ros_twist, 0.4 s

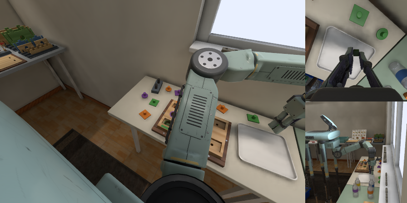R 716 -246 88, 0 0 -100, 58 -81 0, 16. Base. Camera 224 43 514, 58 37 -73, 54 -84 0

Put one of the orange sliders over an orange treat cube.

twist: {linear: {x: -0.093, y: 0.170, z: 0.035}, angular: {x: 0.00, y: 0.00, z: -0.47}}
gripper: {position: 0.013}
cmd_vel: {linear: {x: 0.000, y: 0.000}, angular: {z: 0.000}}
